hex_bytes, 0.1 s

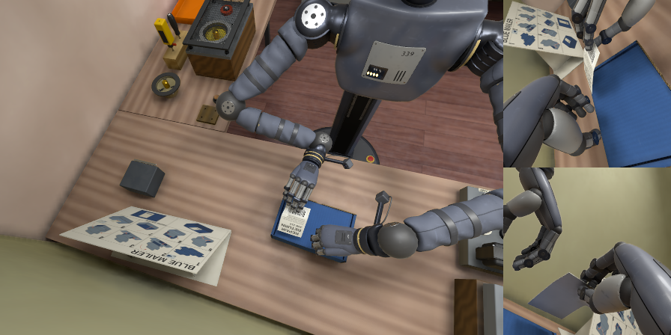R 53 740 184, -42 48 -77, -16 -87 -46, 0, tips 16 43 122, 22 53 125, 4 55 124, -12 50 120, -27 52 109. L 138 768 92, -2 100 -5, 98 1 -21, 26, tips 15 -26 124, 21 -67 125, 4 -67 125, -13 -68 121, -27 -70 109. Base. Camera 929, -10 91 39, 99 11 0

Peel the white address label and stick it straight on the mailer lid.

8967C38167F87FA804FFF8008008008008008008008008008008008008008008008017E0805800800800BAA800800800800800800800800800800800800800800800800800800
